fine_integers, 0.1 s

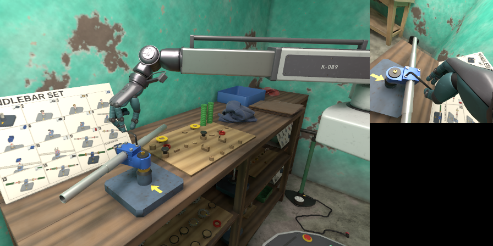R 457 691 176, -7 0 -100, -11 99 1, 18, tips 15 31 122, 24 64 123, 6 64 123, -8 31 78, -18 32 70. Base. Camera -169 892 433, 78 -52 -36, -55 -83 2
45653,69084,17589,1638,-30675,-54,1790,1469,3098,12232,2352,6378,12303,586,6397,12273,-843,3129,7828,-1793,3247,7036,0,0,0

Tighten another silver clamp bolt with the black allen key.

45684,69124,16697,1639,-30676,-69,1804,1476,3018,12238,2354,6374,12303,588,6394,12276,-846,3114,7760,-1747,3266,7095,2,-3,0
